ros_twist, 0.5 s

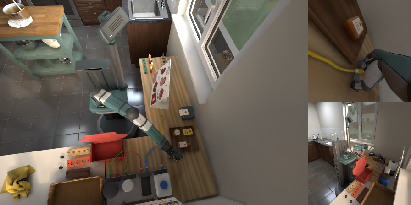R 586 551 760, 43 -10 -90, 22 98 0, 17, tips 18 24 107, 17 70 108, 6 44 74. Base. Camera 640 282 2037, -43 12 -89, 15 99 6

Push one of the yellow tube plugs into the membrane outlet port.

twist: {linear: {x: 0.019, y: -0.053, z: -0.004}, angular: {x: -0.03, y: -0.13, z: 0.05}}
gripper: {position: 0.013}
thumb: {thumb_x: 0.000, thumb_y: 0.009, thumb_z: -0.003}
index: {index_x: 0.000, index_y: -0.008, index_z: -0.002}
middle: {middle_x: 0.000, middle_y: 0.000, middle_z: 0.000}
cmd_vel: {linear: {x: 0.000, y: 0.000}, angular: {z: 0.000}}
